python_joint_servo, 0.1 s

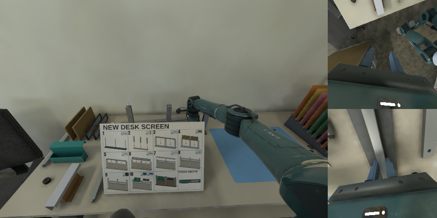R joints 71 27 -87 30 -94 73 -72, 608 -357 25, 0 0 -100, 97 -25 0, 19. L joints 145 96 -122 133 102 -109 -5, 277 370 289, 0 0 -100, -72 -70 0, 42. Torso joints 417. Base. Head -17 35. Camera 114 -26 582, 78 -24 -57, -29 -96 0
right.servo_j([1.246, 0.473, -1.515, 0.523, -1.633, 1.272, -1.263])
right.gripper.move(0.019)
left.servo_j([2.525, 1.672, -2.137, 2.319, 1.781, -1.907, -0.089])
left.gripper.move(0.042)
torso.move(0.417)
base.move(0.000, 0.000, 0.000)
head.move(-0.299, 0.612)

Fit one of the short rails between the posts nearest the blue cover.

right.servo_j([1.246, 0.472, -1.515, 0.521, -1.633, 1.272, -1.264])
right.gripper.move(0.034)
